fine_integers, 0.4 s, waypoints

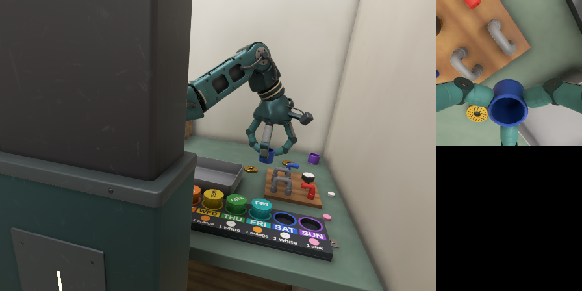R 282 -199 95, 1 0 -100, -41 91 0, 32, tips 0 -25 136, 20 12 136, -21 12 136. Base. Camera -356 -202 317, 93 19 -31, 23 -97 9
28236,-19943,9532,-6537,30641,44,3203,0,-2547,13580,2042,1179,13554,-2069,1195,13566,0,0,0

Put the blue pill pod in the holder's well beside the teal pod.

15625,-24697,7377,1129,31441,-11,1746,0,-1251,12863,355,186,12369,-375,198,12378,-1,0,-1
